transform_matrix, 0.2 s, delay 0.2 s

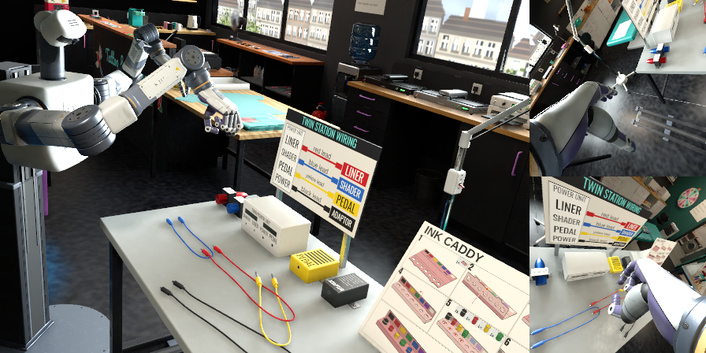R 632 -120 327, 0 0 -100, 100 0 0, 10, tips 17 29 106, 17 65 107, 6 43 74, -10 40 66, -22 39 60. L 299 359 323, 0 0 -100, -100 0 0, 96, tips 15 12 123, 21 -106 124, 4 -106 125, -13 -107 122, -28 -104 102. Base. Camera 961 -1424 726, -14 93 -35, 98 19 11
right matrix: 0.000 1.000 -0.001 0.632 1.000 0.000 -0.001 -0.120 -0.001 -0.001 -1.000 0.327; gripper: 0.010; thumb: 0.017 0.029 0.106; index: 0.017 0.065 0.107; middle: 0.006 0.043 0.074; ring: -0.010 0.040 0.066; little: -0.022 0.039 0.060
left matrix: 0.001 -1.000 0.003 0.299 -1.000 -0.001 0.000 0.359 0.000 -0.003 -1.000 0.323; gripper: 0.096; thumb: 0.015 0.012 0.123; index: 0.021 -0.106 0.124; middle: 0.004 -0.106 0.125; ring: -0.013 -0.107 0.122; little: -0.028 -0.104 0.102
base: 0.000 0.000 0.000

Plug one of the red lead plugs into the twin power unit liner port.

right matrix: 0.000 1.000 0.000 0.634 1.000 0.000 0.001 -0.120 0.001 0.000 -1.000 0.327; little: -0.021 0.039 0.060
left matrix: 0.001 -1.000 0.000 0.300 -1.000 -0.001 0.000 0.360 0.000 0.000 -1.000 0.322
base: -0.022 -0.021 0.113
